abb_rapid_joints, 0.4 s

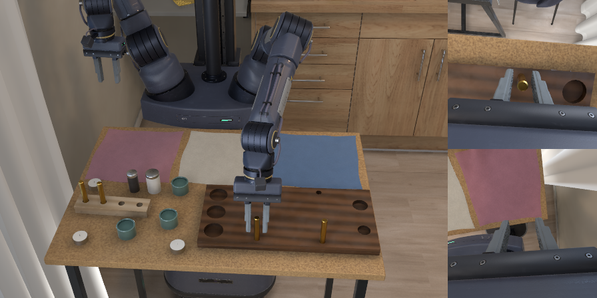R joints -15 -15 -7 121 -24 73 20, 291 -264 237, 9 -1 -100, -10 -100 0, 40. L joints -3 57 2 60 -30 47 17, 698 180 72, 35 -1 -94, -1 -100 0, 28. Torso joints 571. Base. Camera 1626 215 1026, -79 -9 -61, -9 100 -3
T_ROB_R: MoveAbsJ [-14.9,-15.4,-6.9,121.3,-23.7,73.2,19.6], vmax, fine, tool0;
T_ROB_R: g_MoveTo 39.8;
T_ROB_L: MoveAbsJ [-3.0,56.6,1.8,60.4,-29.9,46.8,17.3], vmax, fine, tool0;
T_ROB_L: g_MoveTo 28.4;
Set_torso [571.1];
Set_base [0.0,0.0,0.0];

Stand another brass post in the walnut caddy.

T_ROB_L: MoveAbsJ [-3.5,55.2,2.1,59.7,-29.4,48.9,16.8], vmax, fine, tool0;
Set_base [0.1,0.0,0.0];
